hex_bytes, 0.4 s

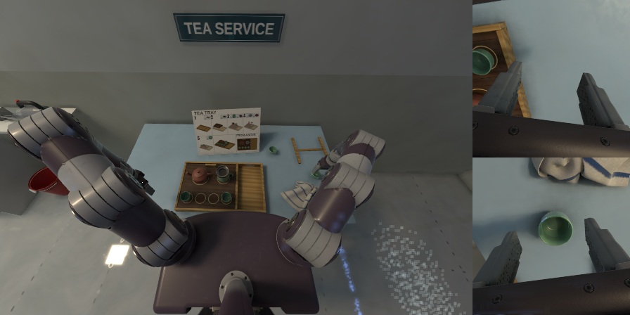R 498 820 426, 0 100 0, -100 0 4, 77. L -436 713 279, 1 100 0, -95 1 32, 68. Base. Head 0 57. Camera 910, 0 84 54, 100 0 0

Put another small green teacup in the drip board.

7A980E8BB8008008002DE80180480280080080046C800800800800800
